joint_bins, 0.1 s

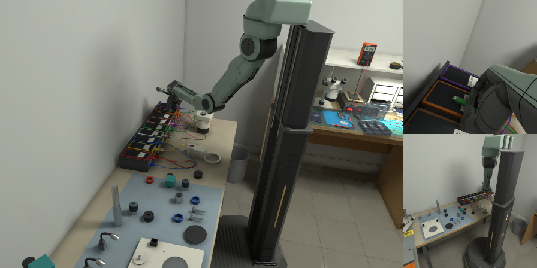R joints 55 28 60 -27 -59 68, 429 -606 841, 22 -8 -97, -36 -93 -1, 6, tips 22 39 129, 24 74 131, 8 53 90, -14 48 80. Torso joints 729. Base. Camera 406 1177 1745, -9 -85 -52, -100 7 6

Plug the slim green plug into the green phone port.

128 128 127 128 129 129 13 128 128 128 128 128 128 128 128 128 128 128 128 128 128 128 128
